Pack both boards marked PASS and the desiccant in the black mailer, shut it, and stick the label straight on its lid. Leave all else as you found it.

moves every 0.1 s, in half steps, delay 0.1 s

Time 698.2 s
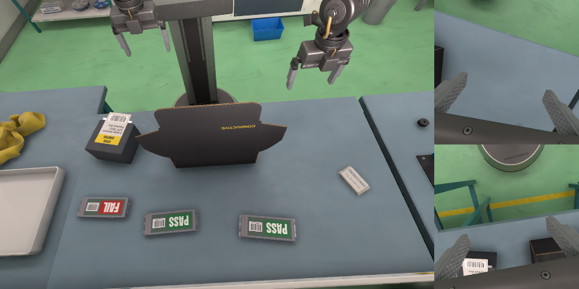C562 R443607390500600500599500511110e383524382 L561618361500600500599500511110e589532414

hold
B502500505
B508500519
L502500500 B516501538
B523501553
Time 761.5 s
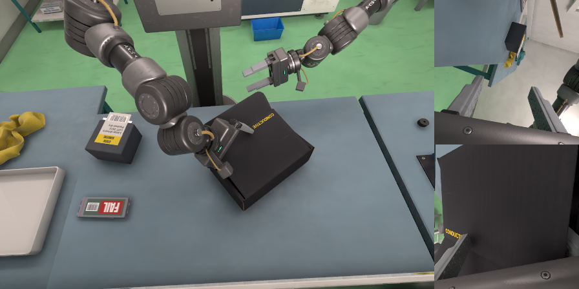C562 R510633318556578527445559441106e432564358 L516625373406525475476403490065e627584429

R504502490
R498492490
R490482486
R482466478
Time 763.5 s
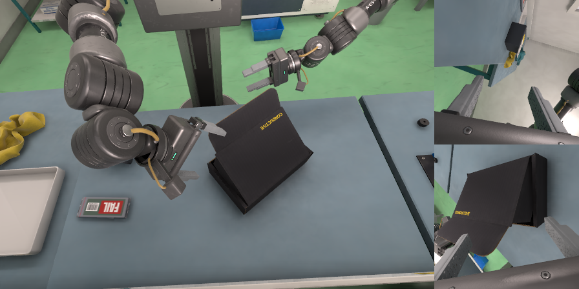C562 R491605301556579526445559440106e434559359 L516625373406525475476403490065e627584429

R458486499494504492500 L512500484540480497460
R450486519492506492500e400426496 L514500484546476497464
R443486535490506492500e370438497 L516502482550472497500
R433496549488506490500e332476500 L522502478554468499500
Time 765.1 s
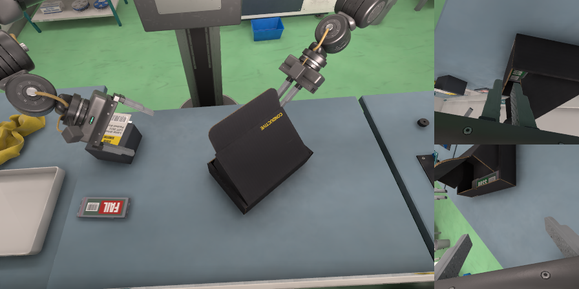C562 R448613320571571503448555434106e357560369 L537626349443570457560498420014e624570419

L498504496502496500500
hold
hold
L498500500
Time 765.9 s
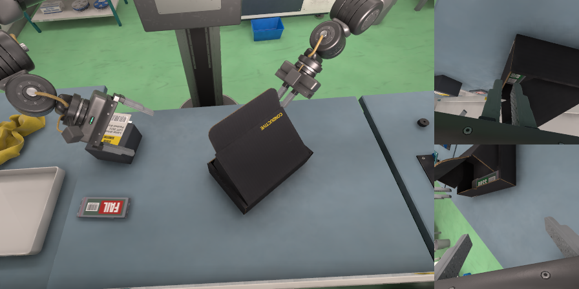C562 R448613321571571503448555434106e357560369 L535629346444571456561500421014e623570415

L480526484500500500500
R500500500 L480526486
L480524486
L484522486
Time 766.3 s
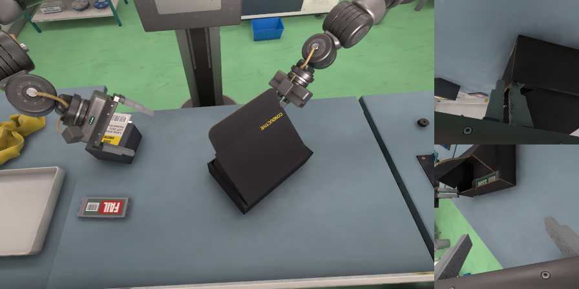C562 R448613320571571503448555434106e357560368 L530635343444571457561500421008e620573409

L484520488
L486518490
L488514490
L490510492
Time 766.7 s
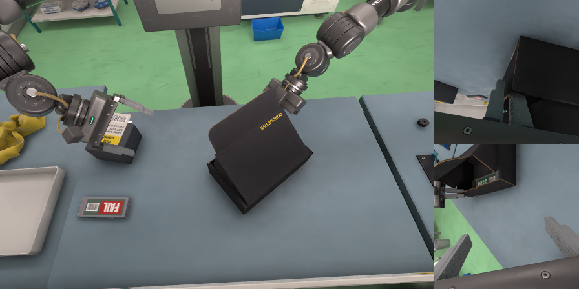C562 R448613320571571503448555434106e357560368 L527639341444571457561500421008e617575405

L494506496
hold
hold
L500500500500500500491
hold
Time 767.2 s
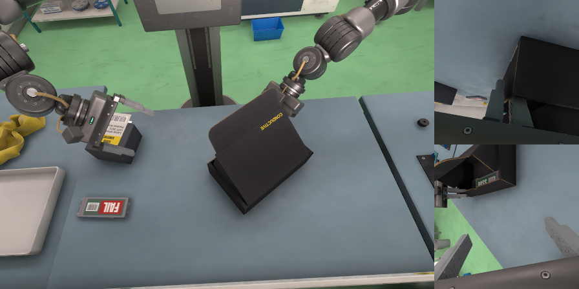C562 R448613320571571503448555434106e357560368 L526640340444571457561500421008e616576403

hold
hold
L502500500
hold
hold
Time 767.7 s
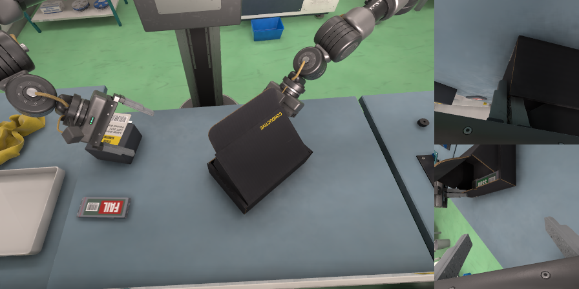C562 R448613320571571503448555434106e357560368 L526640340444571457561500421002e616576403

hold
L498494500502502502500
L496488502506504504500
L494480504510510506500
L492472506514514508500
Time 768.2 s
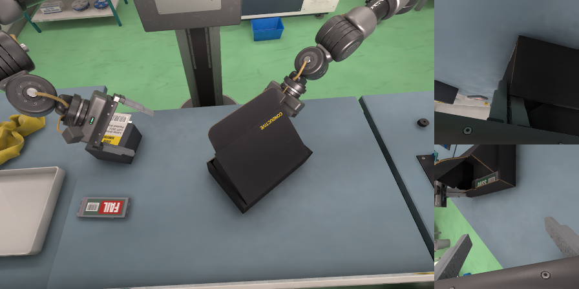C562 R448613320571571503448555434106e357560368 L526640340443571458561502420002e616576403

L488466506518518510500e492472488
L484462508522522512500
L478458506524526511500
L476458505524528509500
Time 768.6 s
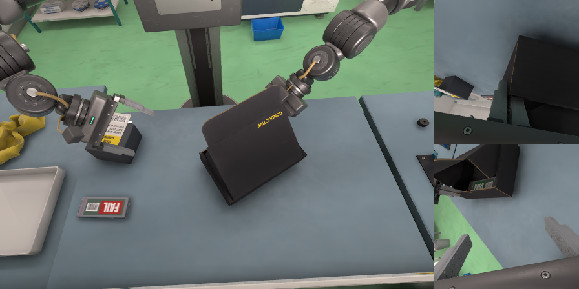C562 R448613320571571503448555434106e357560368 L524633341434571476549517414002e614571400

L472462501524530507500
L470462499524530507500
L468464495526528505500
L466466491526526503500
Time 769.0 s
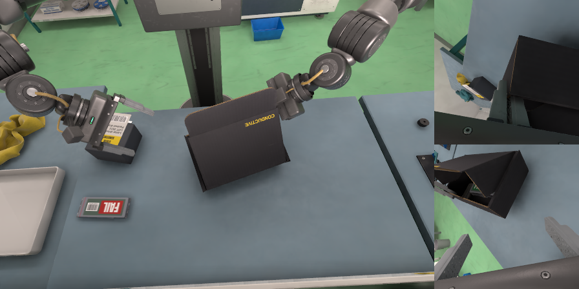C562 R448613320571571503448555434106e357560369 L518625342428569505528536411002e606566391

L466470489526524501500
L466472487524522501500
L470474485524518499500
L474476481522514498500
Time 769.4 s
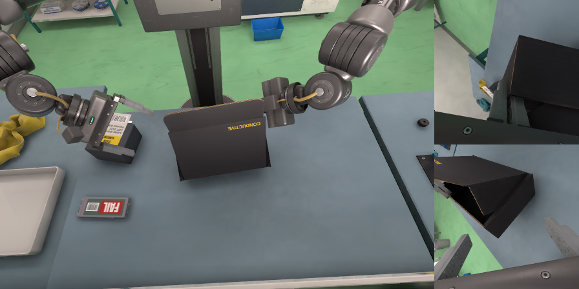C562 R448613320571571503448555434106e357560368 L512618339429564531512553416002e591560378

L482478478520510498500
L488482478518506498500
L494484478518502498500
L497486476516500498500
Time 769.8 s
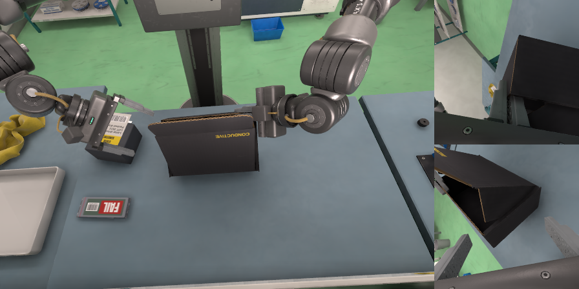C562 R448613320571571503448555434106e357560368 L508614335433559544506564423002e573554369

L498488480514500498500
L498492484510500498500
L500496492
hold
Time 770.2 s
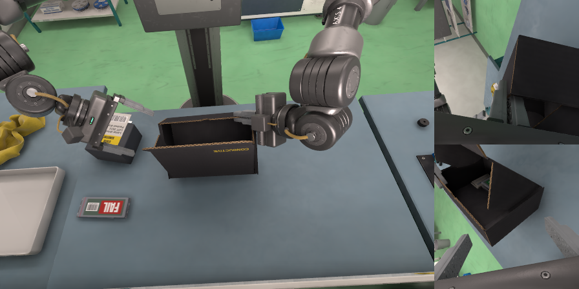C562 R448613320571571503448555434106e357560368 L507611331434554552506573432002e561552365

hold
L500506510494498500500
L500512522486500502500
L505522536476500503500
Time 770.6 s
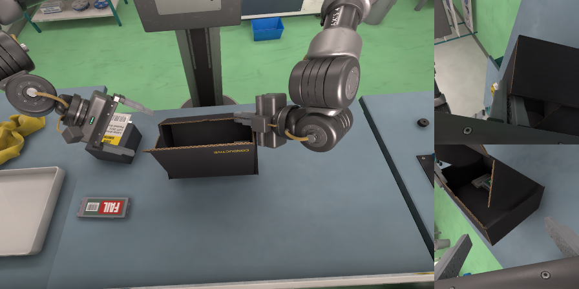C562 R448613320571571503448555434106e357560368 L507611331433555551507572431002e562553365

L507528546468500503500
L509536552462500503500
L507540550462500503500e601542552
L505544548462500503500e587534552
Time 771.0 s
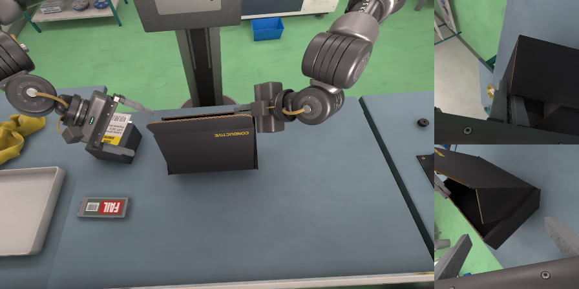C562 R448613320571571503448555434106e357560369 L507616338433562540506559419002e583560373

L503548544462500503500
L503550542462502503500
L503552538462502503500
L503548530466502503500
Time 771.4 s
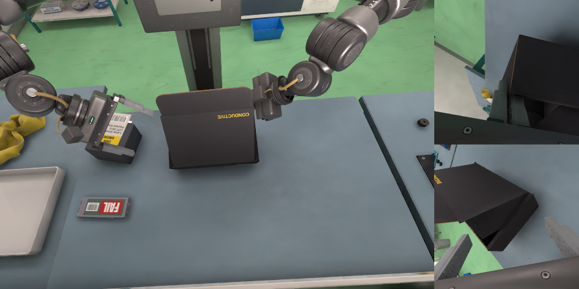C562 R448613320571570503448555434106e357561369 L508627348431570518505530405002e599567384

L503544526470502503500
L500538520476500501500
L500532514480500500500
L502522508486502500500
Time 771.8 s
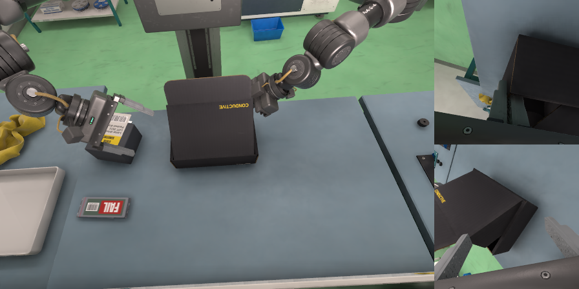C562 R448613320571571503448555434106e357561369 L509636354429571502505507400002e607574391

L502516506492502500500
hold
hold
hold
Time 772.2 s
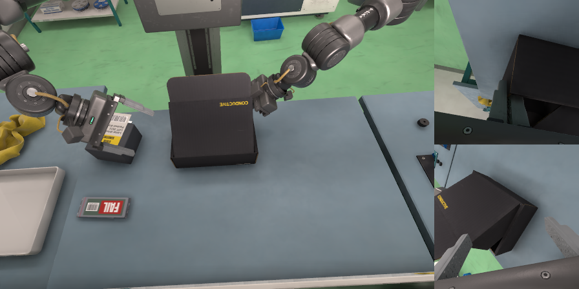C562 R448613320571571503448555434106e357561369 L509640355429571497504500400002e608577393

R520506496502500500500 L498502500500500500510
R542514493502502500500 L500500500500500500506
R564520491504504502500 L502498502
R576520490504504502500 L506494502
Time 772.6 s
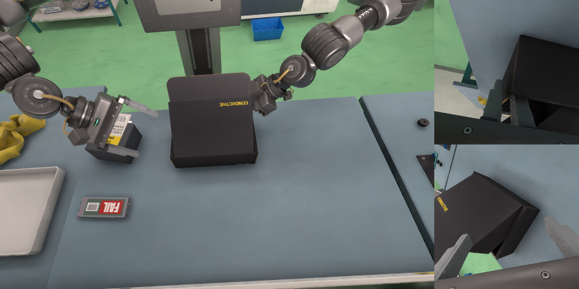C562 R452614320571570503448555435106e360562367 L509640355429571497504500400012e608577393

R586522490504504500500 L520478502
R590524490504504500500 L538462501
R596524492504504500500 L548450503e531466535
R596520490502504500500 L550450505e531468537
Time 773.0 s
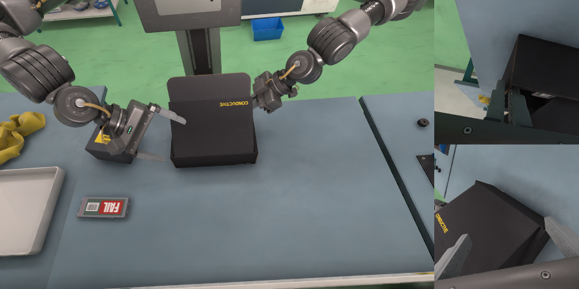C562 R469619318570571504446557439106e374565360 L513636355429571497504500400007e611574396

R596520490502504500500 L548454501496504508500e533482545
R594524490504506500500 L540458497490508520527e533502551
R586522496 L522458494483512536500
R574520502502504500500 L504450492475516549500
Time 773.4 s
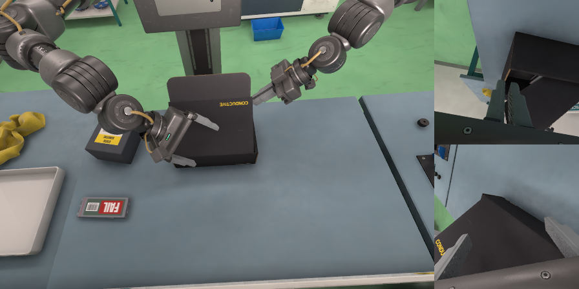C562 R486623316570571504444558441106e392569355 L522627356426568497502498400007e618571405

R556524513 L498432490469516557500
R540520515 L502408488467514559500
R520516518 L504400486465510561500
R508512516 L504408486465506559500
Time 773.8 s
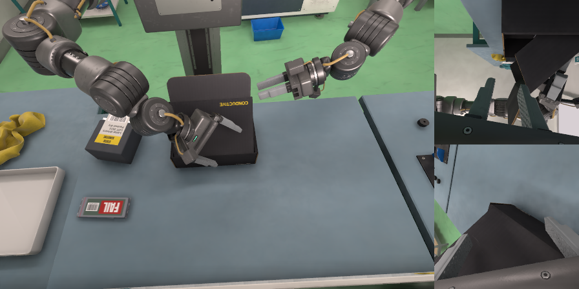C562 R501628317570571503443559443106e402571354 L523615354408538496496479402034e622578414

L494436490475502543500
L480462494485502526500
R498500502 L480484496
R498500502 L490496498498500506500
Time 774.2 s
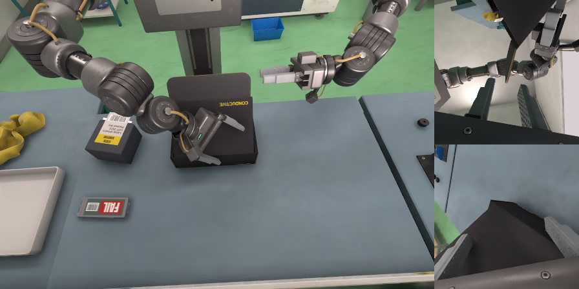C562 R503630320570571503443559443106e402573354 L523598352400502496503458409034e623584416

Le500494498
hold
hold
hold
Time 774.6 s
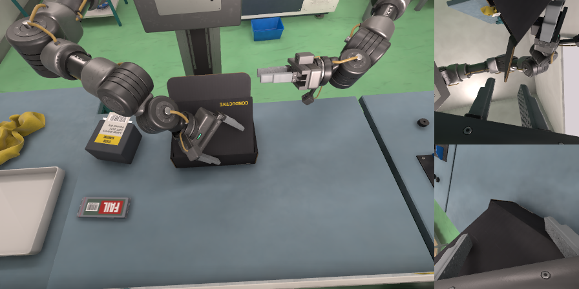C562 R503630320570571503443559443106e402573354 L522597351400500496504457410034e622584415

L482498496504500500500
R498498502500502500500 L462498493508500500490
L442498493
R498500500 L434500497504500500480
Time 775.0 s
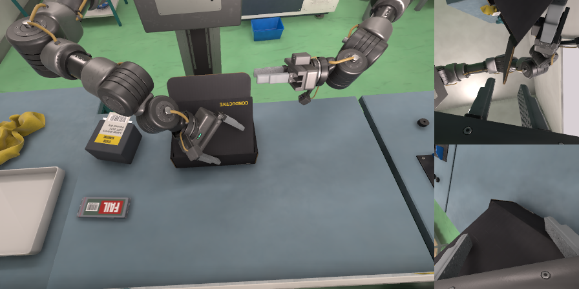C562 R503630320570571503443559443106e402573354 L518597351400500496504459409034e621584412

L446500499
L468500499500500500486
hold
L498500502
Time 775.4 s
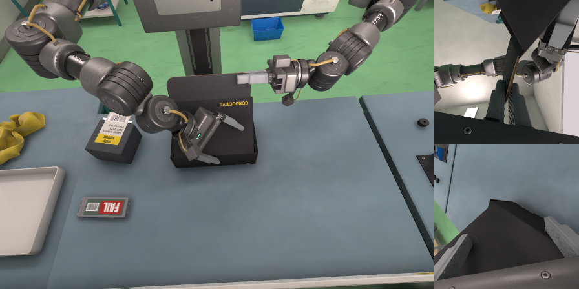C562 R503630320570571503442559444106e401573354 L507597350400500496504461408002e617586406

hold
L500500502498500500500
L500502506486500498500
L498506512472500499500
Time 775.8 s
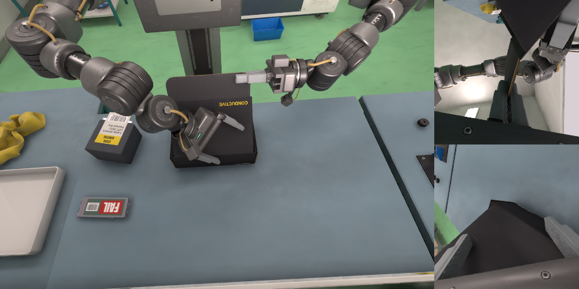C562 R503630320570571503442559444106e401573354 L507597350400500496503459409002e617586406

R500500502 L498512518454500499500
L499518524440500497500
L499524526428500498500
R500500500500498500500 L501530524422500498500e506500510
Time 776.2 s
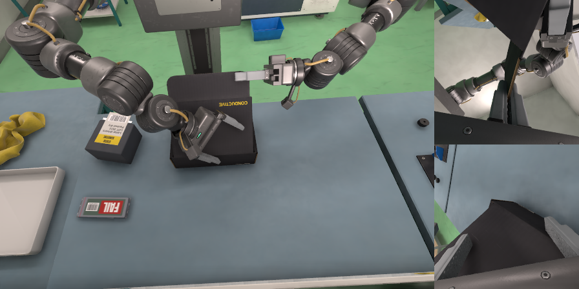C562 R503630320570571503442559444106e401573354 L507600354400500496503430429002e618587408

L500534520416500496500
L500538516410500496500
R500500502498500500500 L500540510410500496500
L498542504410500496500
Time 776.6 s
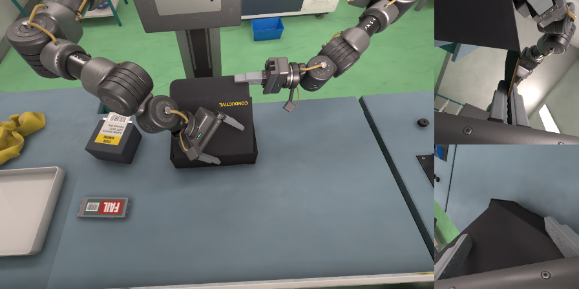C562 R503630320570571503443559443106e402573354 L507608358400500496501402481002e619588409

L498540496412500498500e492508488
L500540492414500498500
R500500502500498498500 L500534486418500498500
L500530484426498498500
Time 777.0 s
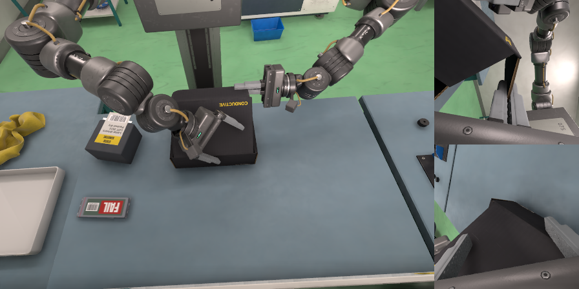C562 R503630320570571502443559443106e401573354 L507616358400500497499409542002e617590408

L500522484440498497500
L500514486454498499500
L498508492474500499500
L498502496
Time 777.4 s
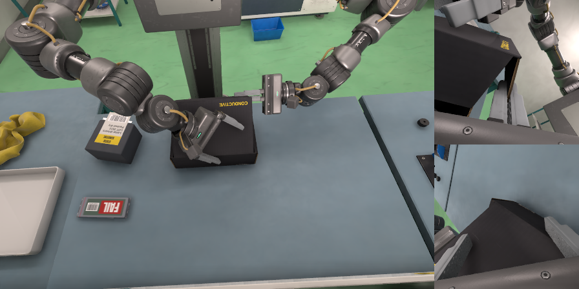C562 R503630320571570503444559442106e401573354 L507621355400500496497432573002e616592405

hold
hold
R498498502 L498502498518500502510
L498504496540500501516
L498506496564498501500e498504498
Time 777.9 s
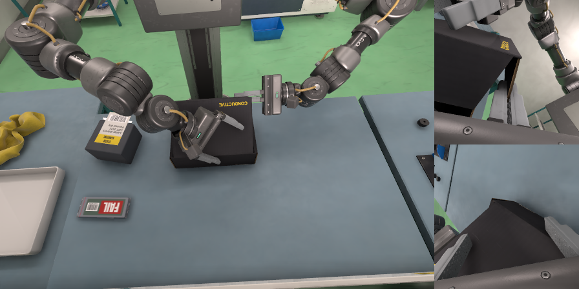C562 R503630320571571503443559442107e401573354 L507620354400500497498430571003e615592405

L498504500580498502506
L498504504588500502500
L498504506592500504504
R502498502500498500500 L498504506594500502500
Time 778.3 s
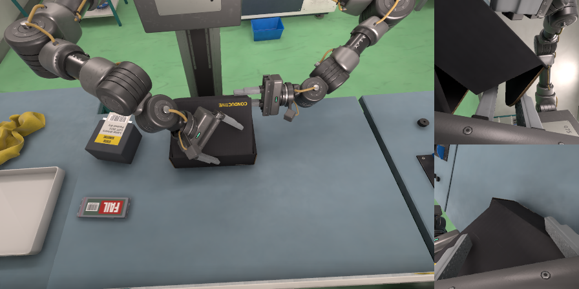C562 R502630320571571502443559442107e401573354 L506621355400500497499404527024e615594405

R502500504 L500504506592498502500e504502508
L500500506586498502500
L500500506582500502500
L498498504572500502500
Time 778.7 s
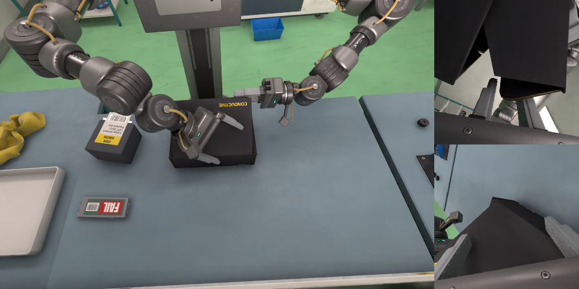C562 R502630320571571502444558441107e401573354 L506621356400500496502406465028e616595407

R502500504500498500500 L498498502558500501500
L500498500536500499500
L500500498516500500500
R502498502
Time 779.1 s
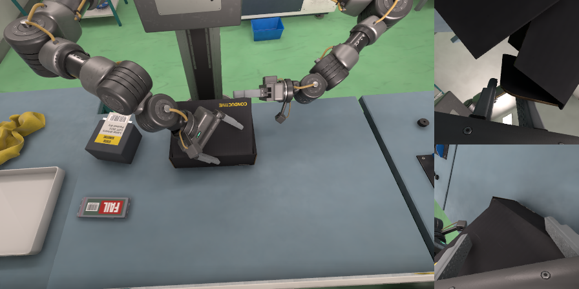C562 R502630320570571502444557440107e401573354 L506621357400500496503427432028e617596408

hold
L498504498
hold
L498502498510502500500
R500500502500502498500 L500500498522504500500
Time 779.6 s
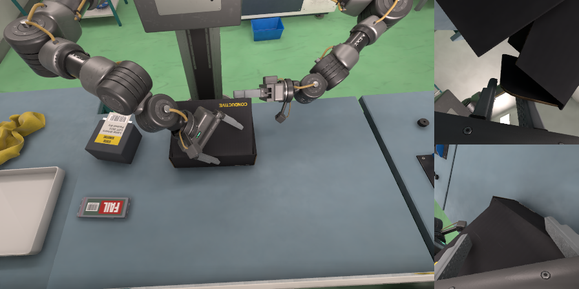C562 R502630320570571502444557440107e401573354 L506620357400500496503429430028e617596408

R498500502 L500502498526504499500
R500500504500500498500 L500504496
R502500504500498500500 L498508494502502500491
R504500504498498500500 L498510488486502500500
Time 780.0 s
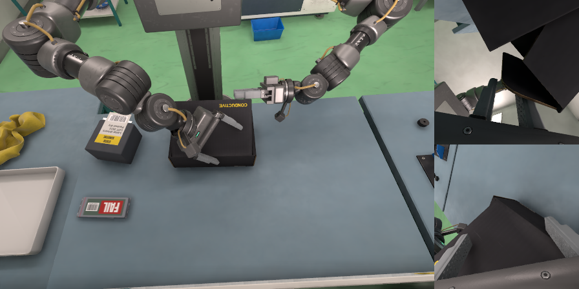C562 R502630320571571501444557440107e400573354 L507620357400500498502438422027e616596408

R504500506498496498500 L498514486472500499482
R504500506498496498500 L498516486458500499500
R504500508498494498500 L498516488446500499490e490500484
R504502508498494498500 L498518486436500499500e490496482
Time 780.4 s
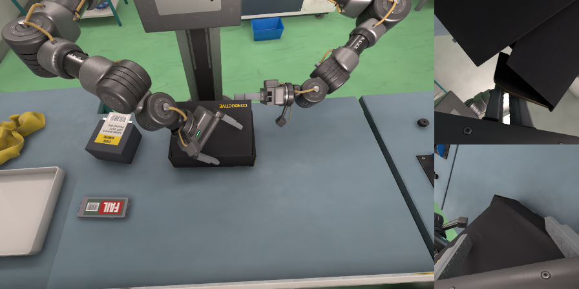C562 R502630320570571500445555438107e400573354 L507622356400500498501427432009e615597407

R506502508498494498500 L498520488434500497500
R506502508496494500500 L498522492438500497500
R506502508496494500500 L498522496448500499500
R506502508498494498500 L498518498464500501500
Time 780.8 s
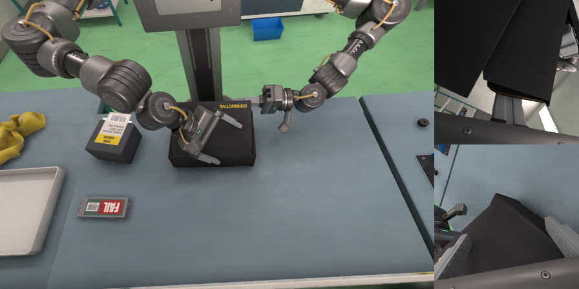C562 R502630321570571500447553434107e400572354 L507625354400500498501405470000e614596404

R504500508500494498500 L498512498478500500500
R504500506500496498500
hold
hold
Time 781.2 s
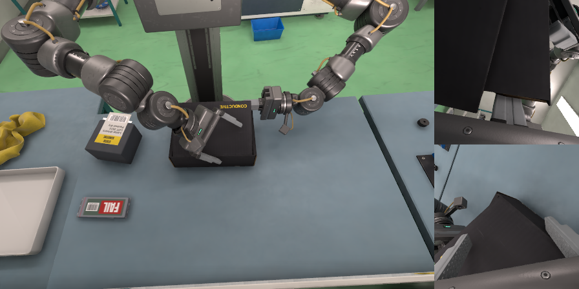C562 R503631321570571500449551431107e400572354 L507628353400500498501400493000e613598404

hold
R504504504496494498500 L500502498
R506506506488490498500 L500504496
R508508508486488500500 L500506498
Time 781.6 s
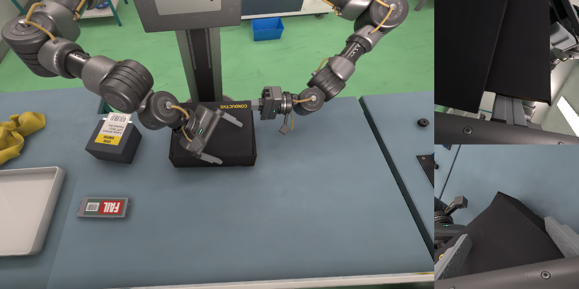C562 R503631322571571500451549428107e400572354 L507629353400500498500400493000e613598403

R508506508486486500500
R506510508488486500500 L498500504
R506510508488486500500 L498498510
R504512510486486500500 L500496522
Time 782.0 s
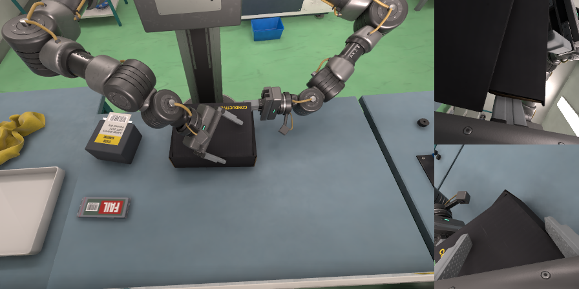C562 R505631323571570500458542420106e400572354 L507629354400500498500400493000e613598404

R506514510486486502500 L503492530500500500528
R506516506488488502500 L507492532
R506520504490490500500 L511490528
R502524502492492500500 L516490520500500496500
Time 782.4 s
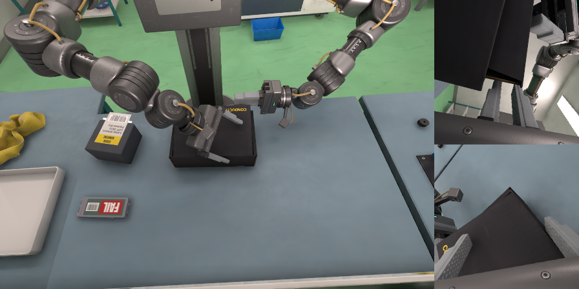C562 R506634324571570500466534413106e401572354 L507628359400500498500400493023e615597407

R500524500492492502500 L518488510500500492500
R500522500 L518488500498500488500
R500520500496498500500 L518490494498498482500
R500514500498498500500 L512490484495498474500
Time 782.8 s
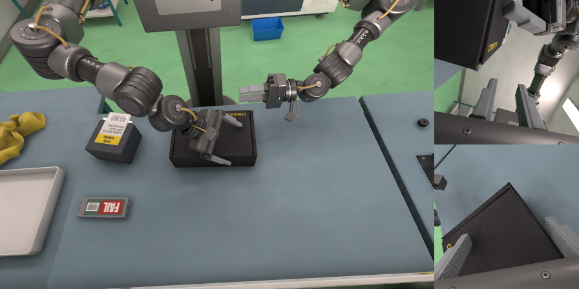C562 R506638325571571500469531410106e402574354 L511626361400506498494400494028e619593411

R500504500 L505492476495498468500
R498482500e500478500 L501496466495496462500e493444474
R492458498 L497498458495496456500
R466446491500504500500 L491498452493496450500
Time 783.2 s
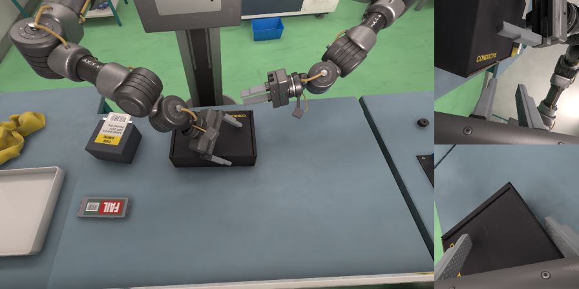C562 R506636324571571500470530409106e402574354 L513625355405530494470405496028e619584409

R434450487502506498460 L489500446493496446500
R400462486504510496460 L493498442495496444500
R378474487506514494460 L497494440495498446500
R368478493510520492460 L503492444495498446500
